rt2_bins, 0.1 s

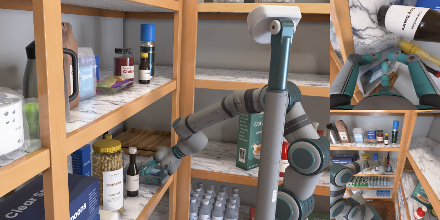R 597 220 51, 58 48 -66, 65 21 73, 17, tips 0 -21 177, 15 9 175, -15 9 175. Camera -674 841 667, 85 -47 -23, -48 -88 2

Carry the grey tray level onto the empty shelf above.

0 129 128 125 128 128 128 217 128 124 130 132 131 131 123 131 131
